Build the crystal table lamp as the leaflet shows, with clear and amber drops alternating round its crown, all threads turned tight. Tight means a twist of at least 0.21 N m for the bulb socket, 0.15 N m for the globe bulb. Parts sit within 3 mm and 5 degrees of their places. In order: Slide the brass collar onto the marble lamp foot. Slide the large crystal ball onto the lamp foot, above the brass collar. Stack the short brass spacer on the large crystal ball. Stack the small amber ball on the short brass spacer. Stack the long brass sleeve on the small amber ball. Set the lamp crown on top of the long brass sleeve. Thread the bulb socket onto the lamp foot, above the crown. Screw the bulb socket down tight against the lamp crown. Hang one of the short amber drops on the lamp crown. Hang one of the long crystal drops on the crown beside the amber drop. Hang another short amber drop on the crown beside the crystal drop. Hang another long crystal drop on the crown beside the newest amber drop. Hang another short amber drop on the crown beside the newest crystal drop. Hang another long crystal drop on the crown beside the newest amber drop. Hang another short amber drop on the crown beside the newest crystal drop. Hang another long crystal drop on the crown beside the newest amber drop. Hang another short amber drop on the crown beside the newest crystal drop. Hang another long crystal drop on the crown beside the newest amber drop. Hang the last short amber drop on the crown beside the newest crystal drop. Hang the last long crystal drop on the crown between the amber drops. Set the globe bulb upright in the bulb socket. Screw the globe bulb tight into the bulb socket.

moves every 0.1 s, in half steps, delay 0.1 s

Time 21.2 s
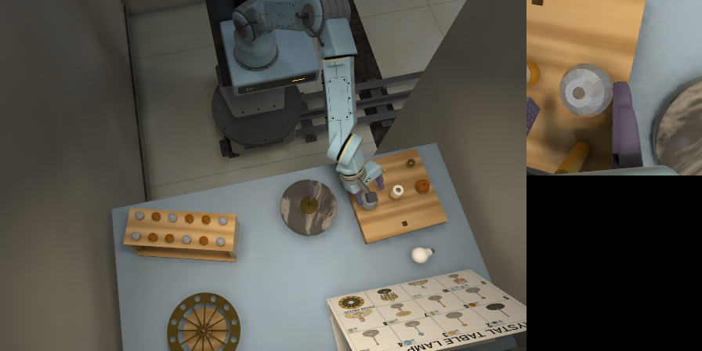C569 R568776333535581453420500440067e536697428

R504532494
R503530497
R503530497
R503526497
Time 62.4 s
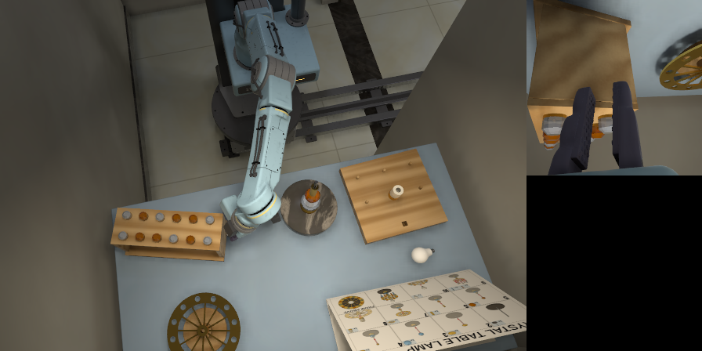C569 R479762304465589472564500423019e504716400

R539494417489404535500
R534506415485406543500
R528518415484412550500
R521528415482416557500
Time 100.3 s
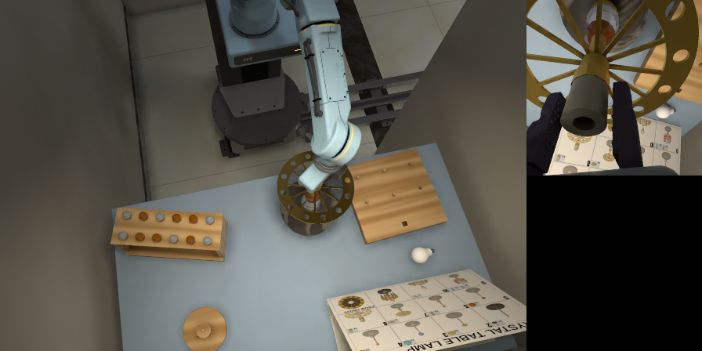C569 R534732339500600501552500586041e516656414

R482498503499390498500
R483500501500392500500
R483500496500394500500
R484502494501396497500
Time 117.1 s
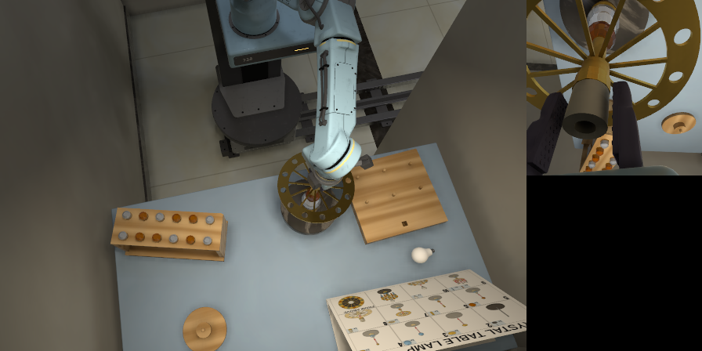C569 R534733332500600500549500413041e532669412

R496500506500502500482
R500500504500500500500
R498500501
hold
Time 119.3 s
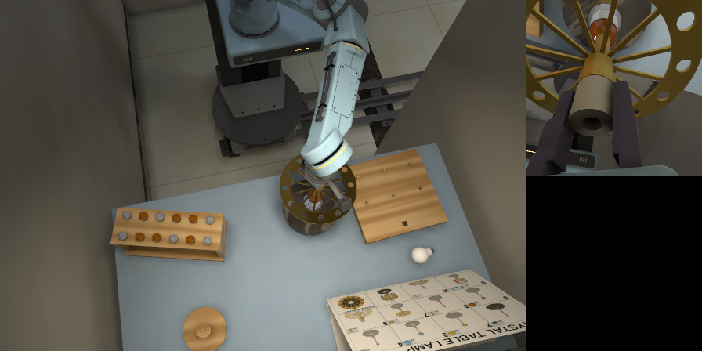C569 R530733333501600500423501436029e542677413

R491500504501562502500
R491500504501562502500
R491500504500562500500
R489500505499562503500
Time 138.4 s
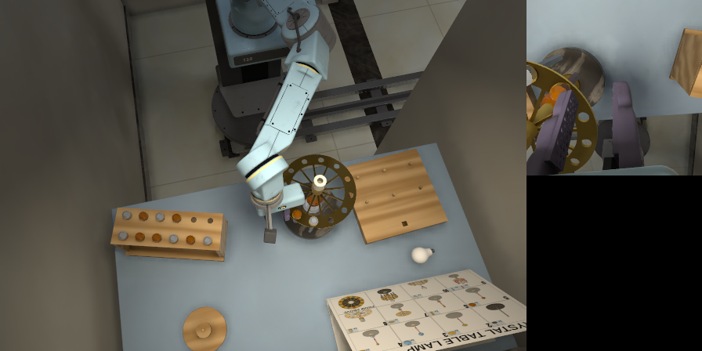C569 R498730307508594468403499475031e522681400

R405538496496518500500
R405544496496518500500e467524479
R409548494496516500500e465532478
R410550492496516500500
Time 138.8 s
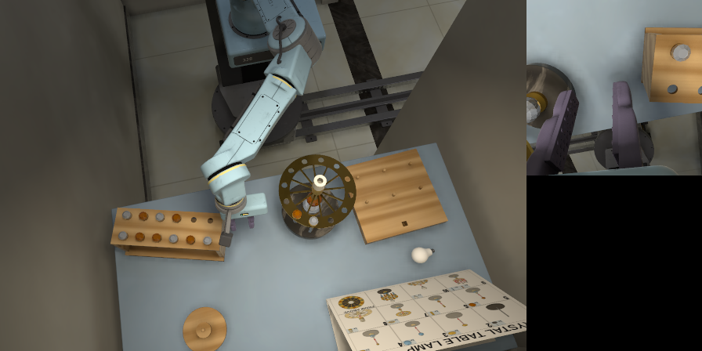C569 R477739306503593464401499488031e514686396

R409546494496518500500
R409544494496518500500
R411542494496516500500
R417536493496514500500
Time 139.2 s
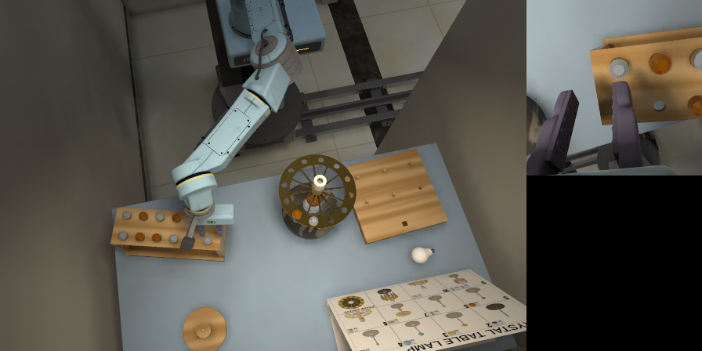C569 R457749305499592461400499501031e503693391

R436526496496512500500
R455516497497508499500
R476508499497504499500
hold
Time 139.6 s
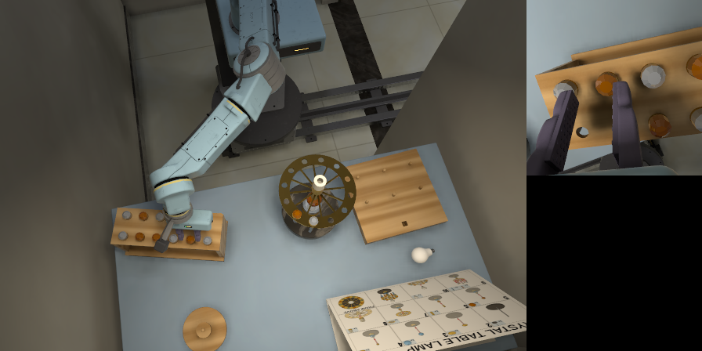C569 R446753304497591460400500508031e495696389

hold
hold
R502520499
R501536497
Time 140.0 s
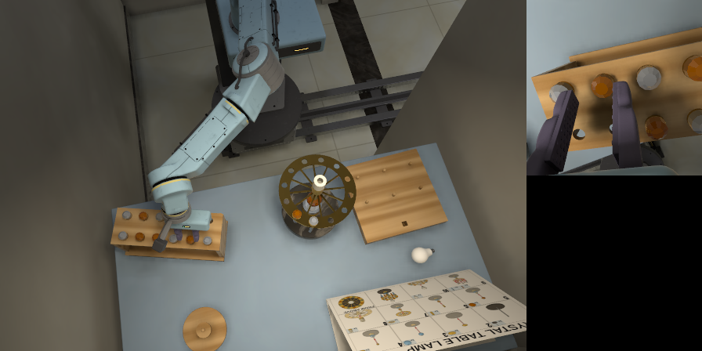C569 R446755304497591459400500508031e496697389

R501542497
R500534500e504524494
R504520500
R508506499
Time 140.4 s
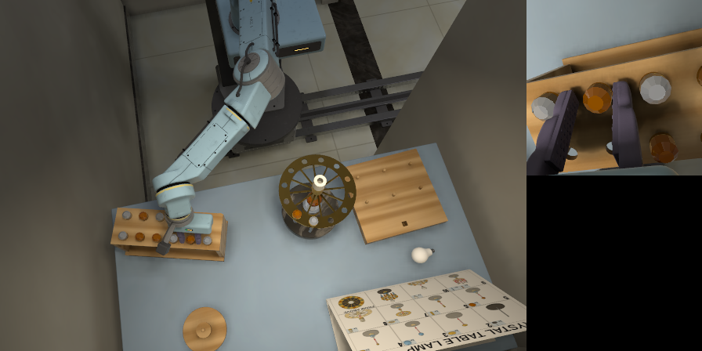C569 R447762303497591459400500508031e496702388

R504500500
hold
R500500500500500500469
R500500500
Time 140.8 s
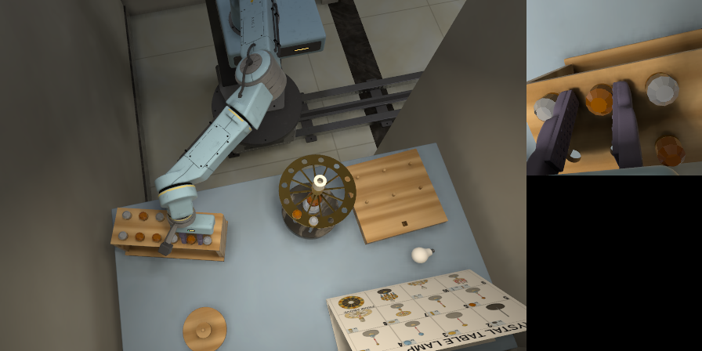C569 R447762303497591459400500508027e497701388

hold
hold
hold
hold
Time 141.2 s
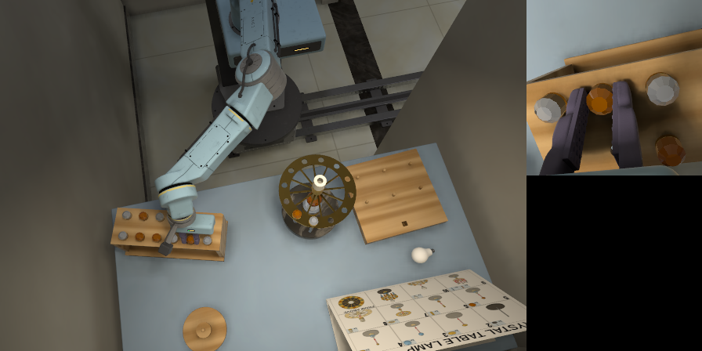C569 R447762303497591459400500508021e497701388

hold
hold
R500486500
R500468500
R500446500
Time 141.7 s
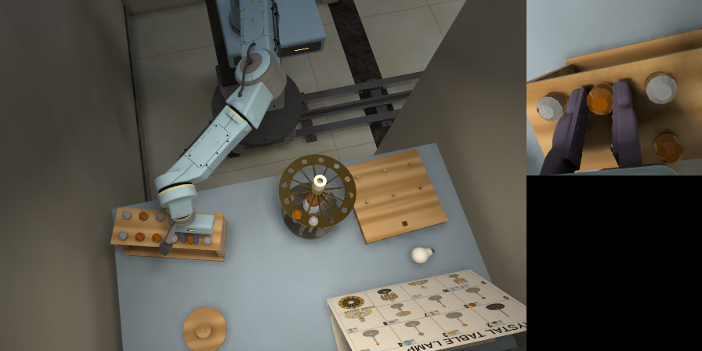C569 R447759303497591459400500508021e497700389

R500430500
R502420499503496501500
R511418500503492501500
R536424503503484501500
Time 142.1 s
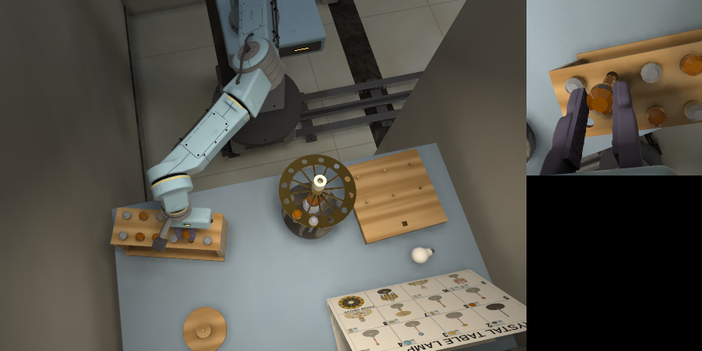C569 R448742303498592460400500505021e495691391

R563430506504476500500
R585442506504472500500
R594454507504470500500e542470517
R598462507504470500500e544476517
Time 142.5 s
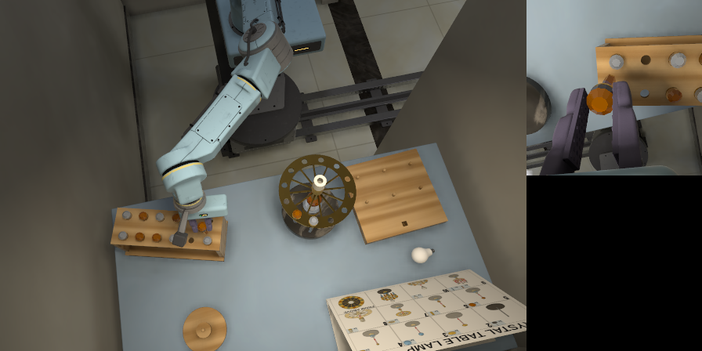C569 R465729305505593463401499484021e502682395

R600464506504470498500e540476518
R600466506502470499500e540476518
R602468505502470499500e537480517
R604470507502470499500e535484516
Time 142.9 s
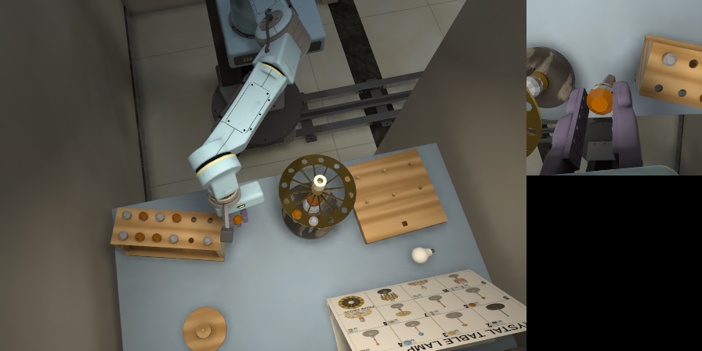C569 R487721306513593467407500462021e511677399

R602472505499470498500
R602476505499470498500
R604478505499470498500
R606486504498470496500
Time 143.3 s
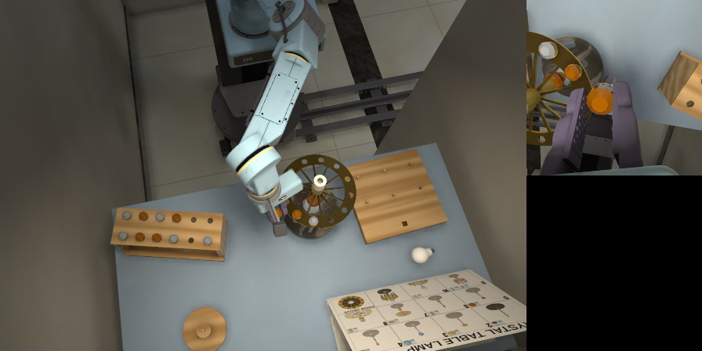C569 R510716308522593470419500442021e518675402

R606492504498470496500
R599502504497472497500
R592512503497474497500
R571518503497480497500
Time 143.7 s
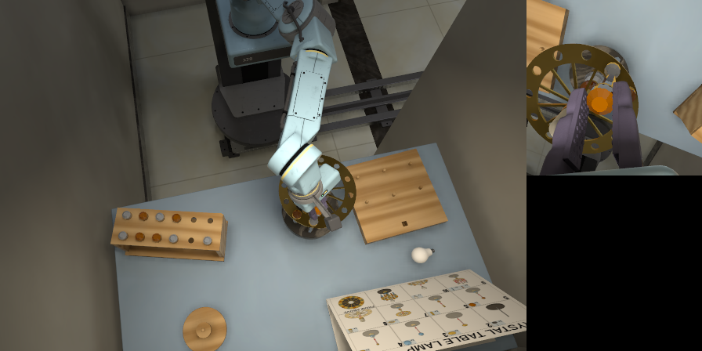C569 R532716309529592474433500426021e523677403

R548516502497486499500
R524508501
hold
hold
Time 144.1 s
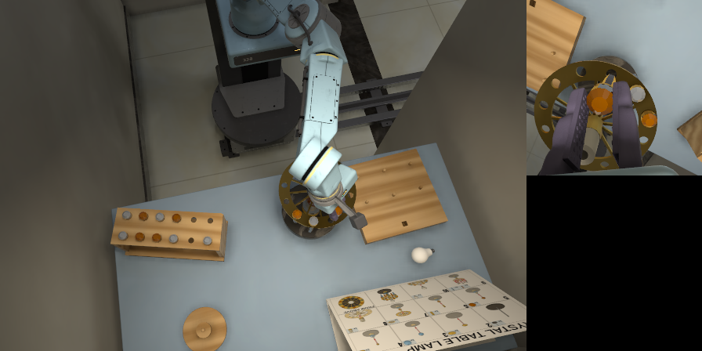C569 R539718309531591475438500422021e526678403

hold
R499516503504500500500
R500530504507500501500
R502538504
R501536502e515516500
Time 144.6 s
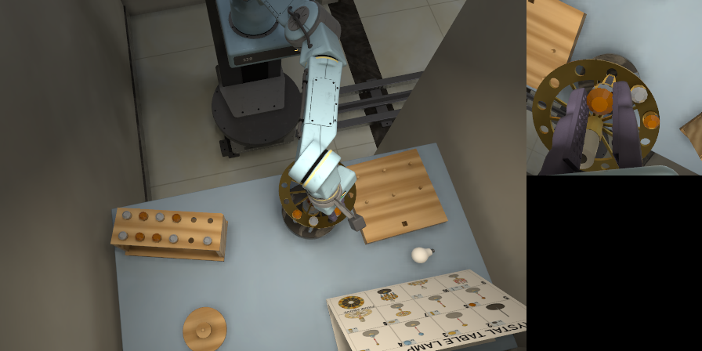C569 R539723309531592477438502422021e526680402

R501544502501500502500
R500556500
R500556500
R498550501
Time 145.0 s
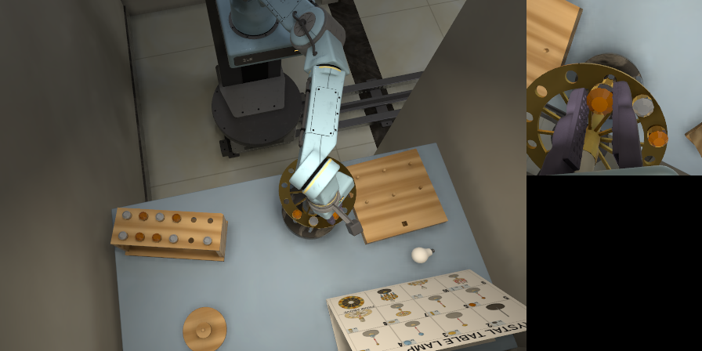C569 R539733310530593478438502422021e530684402

R500542500
R500528500
R500514500
R500504500500500500510
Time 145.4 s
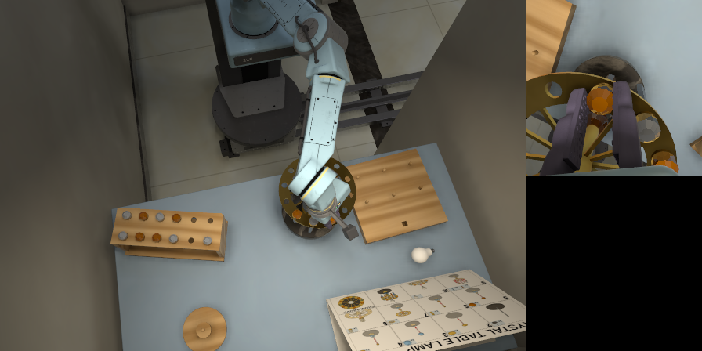C569 R539741310530593478438502422021e531686402

hold
hold
hold
R500502500
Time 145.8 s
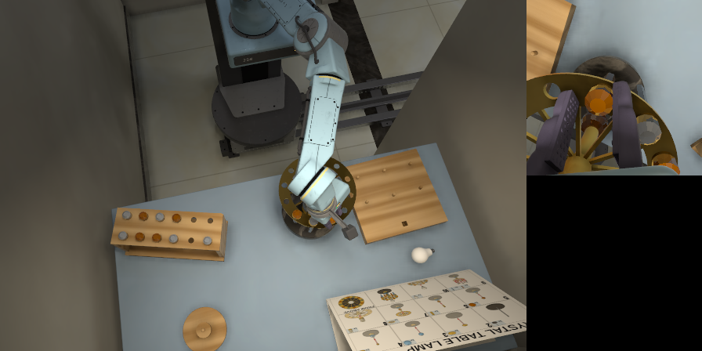C569 R539741310530593478438502422031e531687402

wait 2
R497486497
R493468494
R487446495500504500500
R477436497503510501500
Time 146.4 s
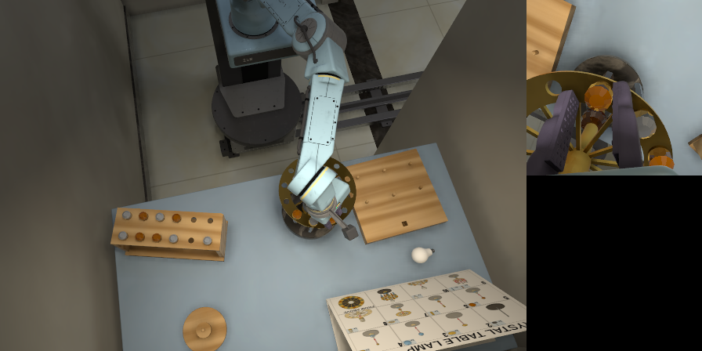C569 R538737309530593478437502422031e528685401

R446446496503518501500
R415468494503524503500
R397492493503524503500
R397510491503524503500e469504487
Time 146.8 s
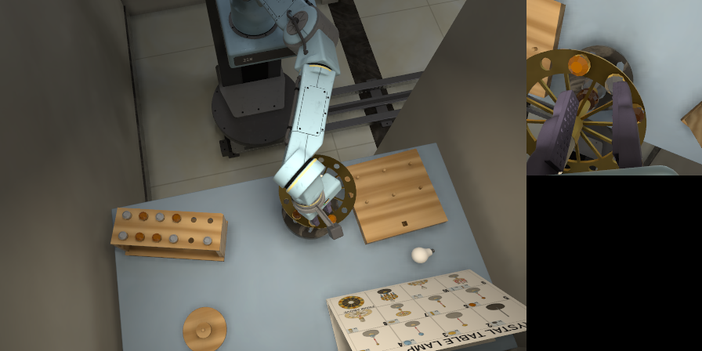C569 R524727308525594476427502432031e521681400

R399524492503526503500e474512485
R403534495503526503500
R403542495503526501500
R406546493501526502500
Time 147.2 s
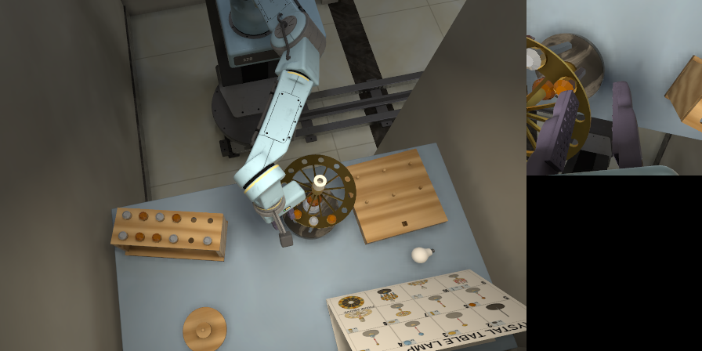C569 R502733306519595474415502447031e515684397

R408548493502526504500
R408548493502526504500
R406548491501526502500
R408544493498524501500
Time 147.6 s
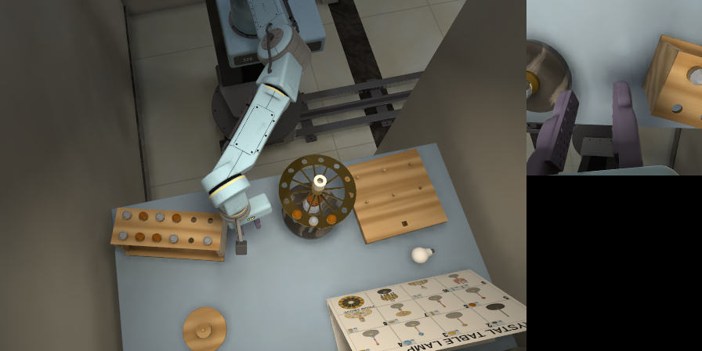C569 R481743305512595472406502465031e506690392

R409542494499524503500
R415536494499522503500e457538485
R435528494498518501500
R455518497500512500500
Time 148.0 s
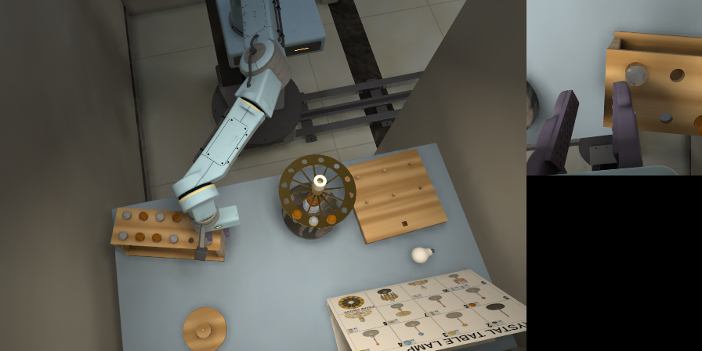C569 R462752303506595470402500483031e497697389

R478508498500506500500
hold
hold
hold
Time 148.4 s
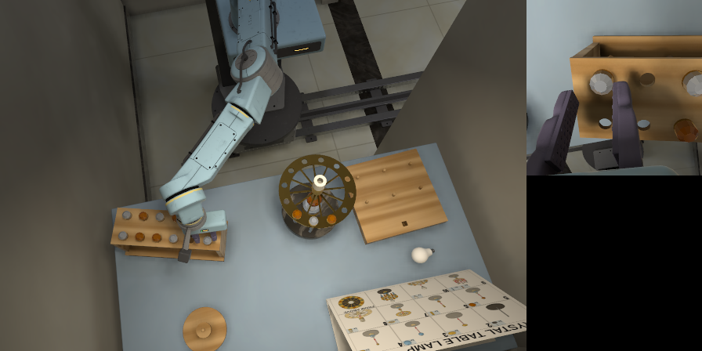C569 R458754303505595470401501487031e495699389

R499518498
R499534498
R499540498
R502532499
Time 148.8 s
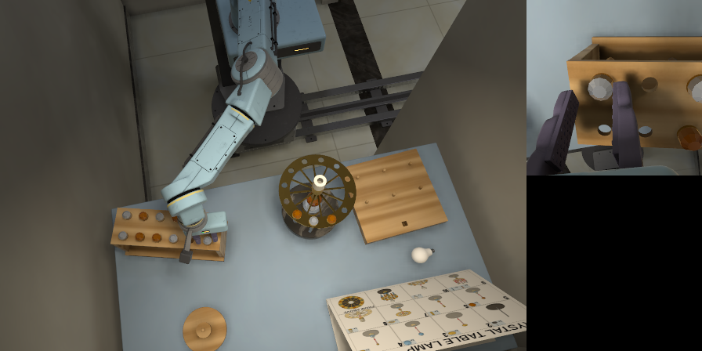C569 R458759302505595470401501487031e495702388

R504520500
R507506501
hold
hold
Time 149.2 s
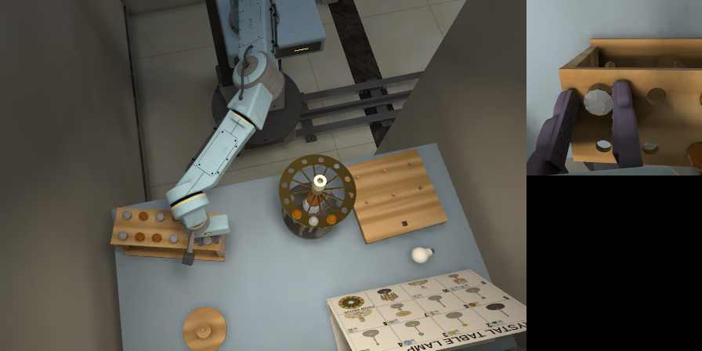C569 R459762302505595470401500487031e496702388

R500500500500500500469
hold
hold
hold
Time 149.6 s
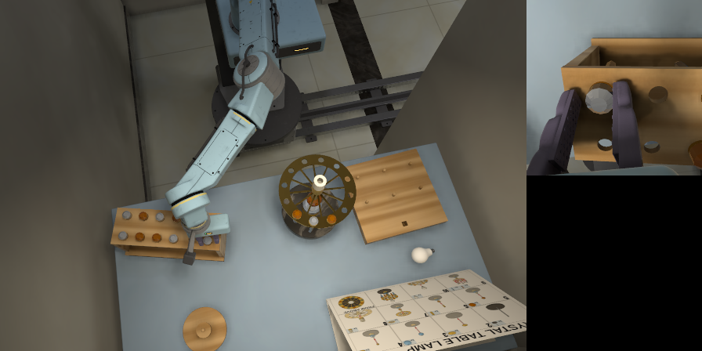C569 R459762302505595470401500487022e496702388

hold
hold
hold
hold
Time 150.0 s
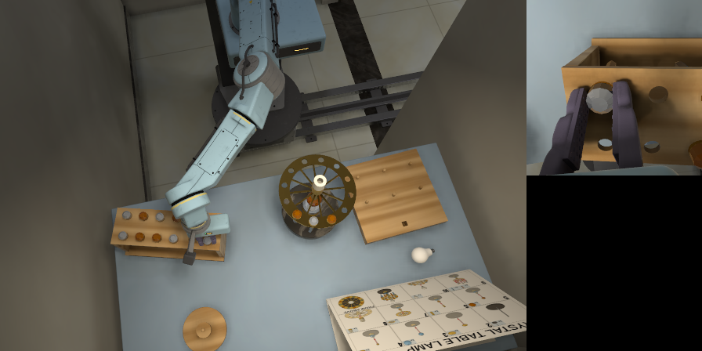C569 R459762302505595470401500487021e496702388

R500486500
R500468500
R502446499
R499432498
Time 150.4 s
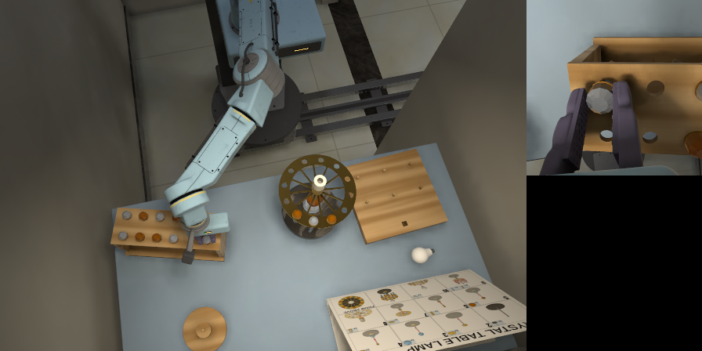C569 R459755302505595470401500486021e495699389

R500424500
R500422500
R502418499
R509418501500502500500
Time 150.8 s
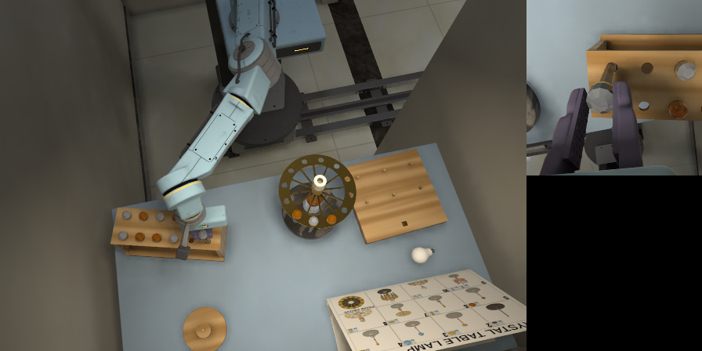C569 R459738302505595470401500486021e493691391

R535422505500506500500e522468511
R562428509500508500500
R578440511501508502500
R584446515501508502500
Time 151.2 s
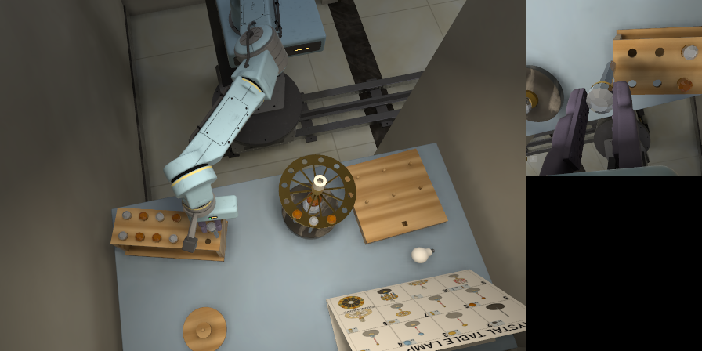C569 R471722304503595469400500492021e501684394

R591454516500508500500
R595458519500508500500
R592460523500508500500
R593464522500508500500
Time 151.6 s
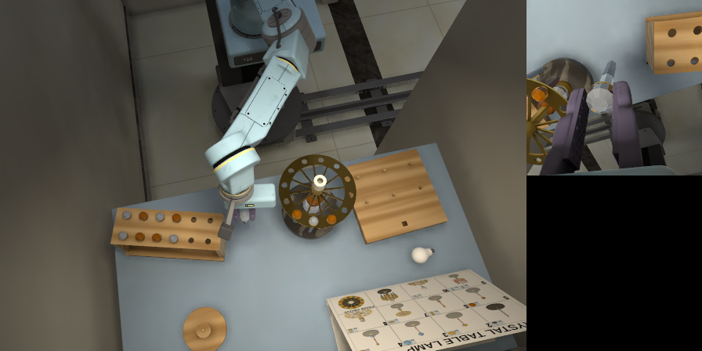C569 R491713309501595469400500498021e516677400

R595470521500510500500e566490529
R599476524500510500500e568496528
R601482523501508502500
R600488521500508500500
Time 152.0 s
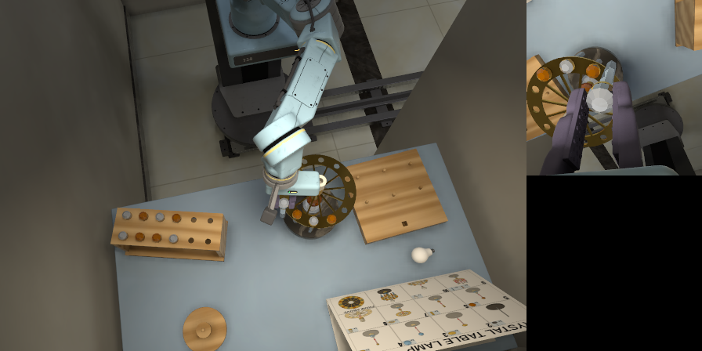C569 R512707314498595469400500505021e531675407

R600498517500508500500
R601506514500508500500
R597510510500508500500
R590512508500508500500
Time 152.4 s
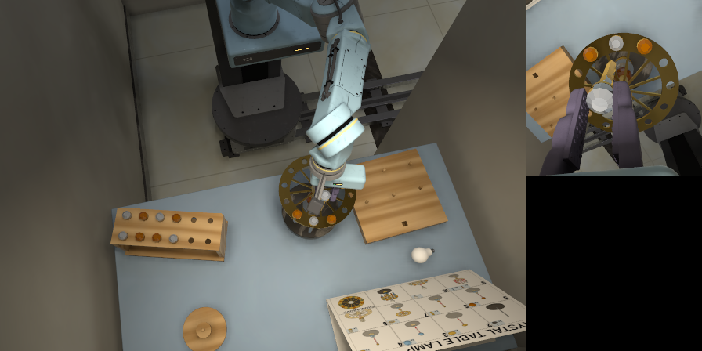C569 R534708317497595469401500511021e541678412

R572512507500506500500
R552508505
R522502502
hold
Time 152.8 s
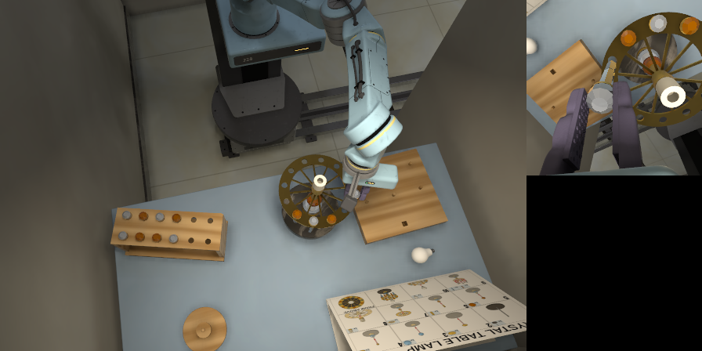C569 R546709318496595470401500514021e545681412

R500502500
hold
R500502500
R498516501
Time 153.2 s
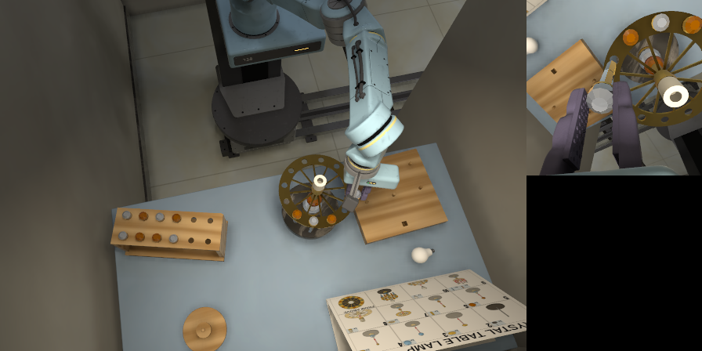C569 R546710318496595470401500514021e545681412

R499530503
R501536502
R501538502
R500544500500502500500e520524507
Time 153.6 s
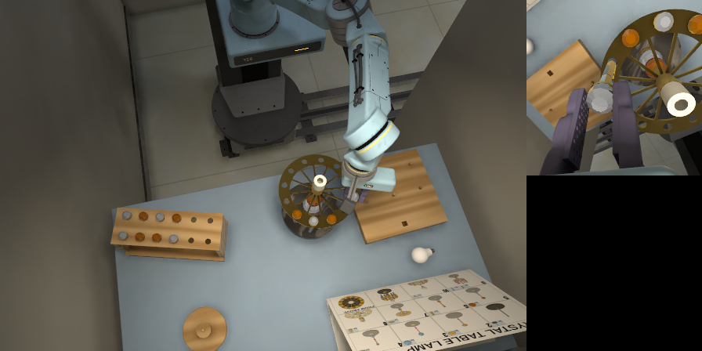C569 R546717318496595470401500514021e548683414

R500554500e521528504
R500568500e523534503
R498574501
R500570500
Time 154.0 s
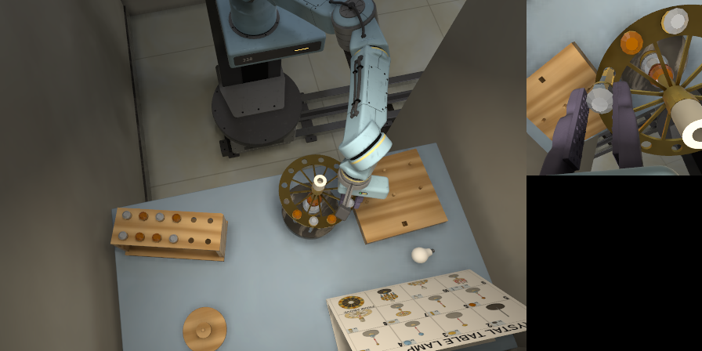C569 R546731318495595470401500515021e553690415

R500558500
R500540500
R501526502
R501512502
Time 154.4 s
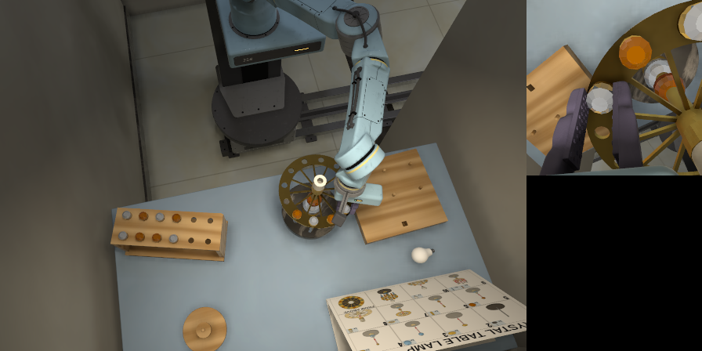C569 R546741318495595470401500515021e555695415

R500504500500500500510
hold
hold
hold
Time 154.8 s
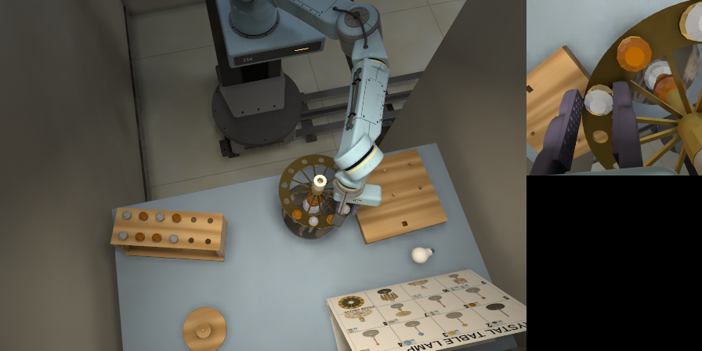C569 R545742318496595470401500515031e555695415

hold
hold
R498484501
R492466501
R483442501
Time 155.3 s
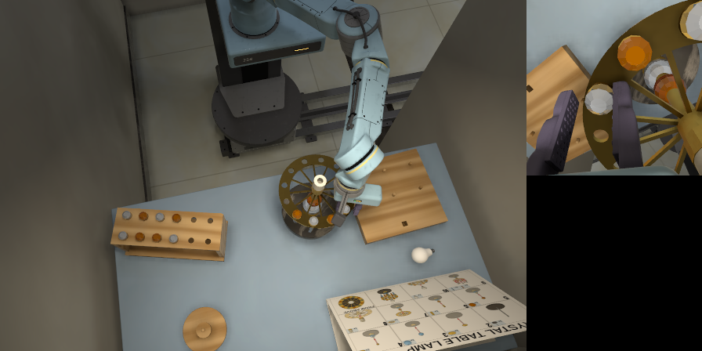C569 R545739319495595470401500515031e555693415

R470432500500498500500
R439444499
R409468501e472470490
R396490500500498500500e470478486
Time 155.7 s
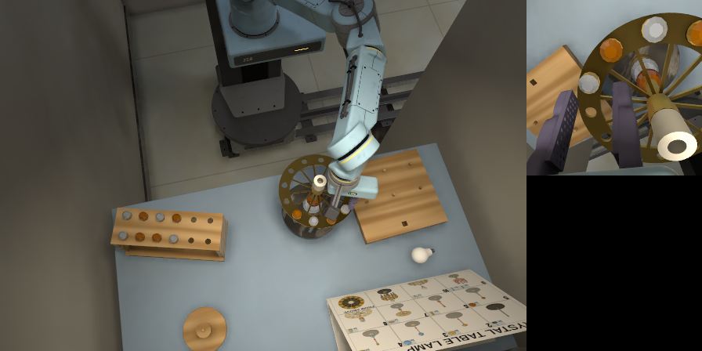C569 R535727319496595469401500514031e549685414

R394502501e467482483
R394514501500498500500
R396520500
R397528502500498500500
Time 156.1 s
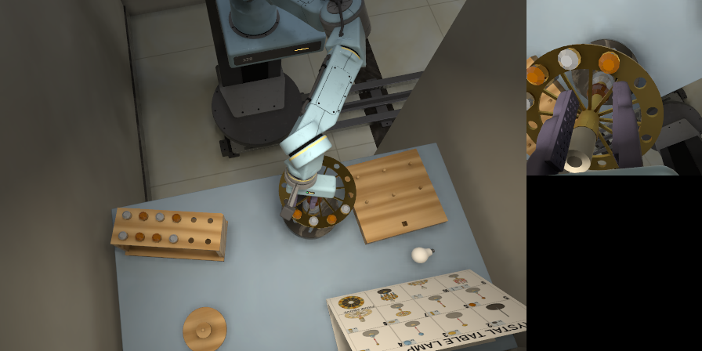C569 R512729319496595469401500512031e541681410

R399532501
R400536500
R403538501500498500500
R399540503e448516468
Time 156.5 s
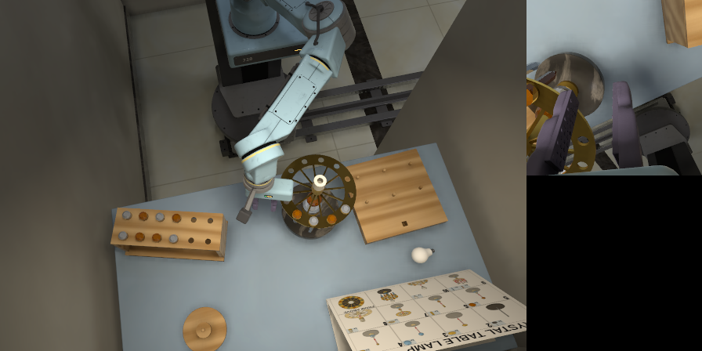C569 R490736319497595469401500511031e531682404

R400538500500498500500
R400538500
R399534501500498500500
R399532501
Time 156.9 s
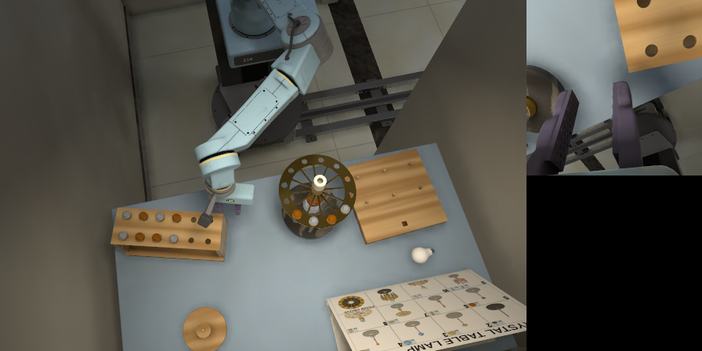C569 R467744319497595469400500510031e517685397

R400532500500498500500
R403530501
R407526500
R426520500500498500500e442524485
